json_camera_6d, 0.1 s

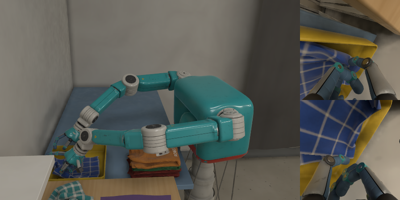R -415 242 1254, -60 80 -2, -79 -60 -11, 31, tips 0 -10 120, -17 0 76, 0 34 123, 12 0 97. L -375 308 1143, -62 74 25, -23 13 -96, 0, tips 0 5 121, -17 0 79, 0 -9 123, -98 0 106. Base. Camera 786, 4 -92 -38
{"right": {"position": [-0.415, 0.242, 1.254], "rotation": [0.104, 0.051, -0.993, -0.793, -0.599, -0.114], "gripper": 0.031, "thumb": [0.000, -0.010, 0.120], "index": [-0.017, 0.000, 0.076], "middle": [0.000, 0.034, 0.123], "ring": [0.012, 0.000, 0.097]}, "left": {"position": [-0.375, 0.308, 1.143], "rotation": [0.749, 0.656, -0.091, -0.233, 0.133, -0.964], "gripper": 0.000, "thumb": [0.000, 0.005, 0.121], "index": [-0.017, 0.000, 0.079], "middle": [0.000, -0.009, 0.123], "ring": [-0.098, 0.000, 0.106]}, "base": [0.000, 0.000, 0.000]}

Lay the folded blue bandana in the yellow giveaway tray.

{"right": {"position": [-0.407, 0.227, 1.249], "rotation": [0.138, 0.012, -0.990, -0.812, -0.571, -0.120], "gripper": 0.031, "thumb": [0.000, -0.009, 0.119], "index": [-0.017, 0.000, 0.080], "middle": [0.000, 0.035, 0.123], "ring": [0.018, 0.000, 0.087]}, "left": {"position": [-0.375, 0.308, 1.143], "rotation": [0.749, 0.656, -0.090, -0.232, 0.133, -0.964], "gripper": 0.000, "thumb": [0.000, 0.000, 0.118], "index": [-0.017, 0.000, 0.079], "middle": [0.000, -0.001, 0.119], "ring": [-0.098, 0.000, 0.106]}, "base": [0.000, 0.000, 0.000]}
